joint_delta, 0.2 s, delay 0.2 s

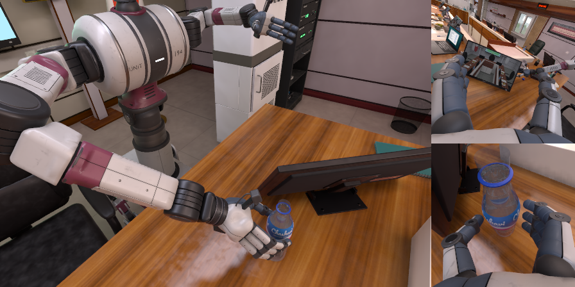R joints 109 36 42 93 -47 9 60, 692 -130 108, 60 57 -55, 69 -73 0, 71, tips 0 -46 145, 23 43 147, 0 43 147, -23 43 147. L joints 100 130 96 141 -18 -25 38, 394 362 423, 82 -56 -7, -53 -81 26, 126, tips 0 76 145, 23 -74 147, 0 -74 147, -23 -74 147. Torso joints 187. Camera 804 -448 611, -52 60 -61, 77 64 -4

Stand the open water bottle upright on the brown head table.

R484486509480500501502502t500500500i500502500m500502500r500502500 L501500499500500500499500
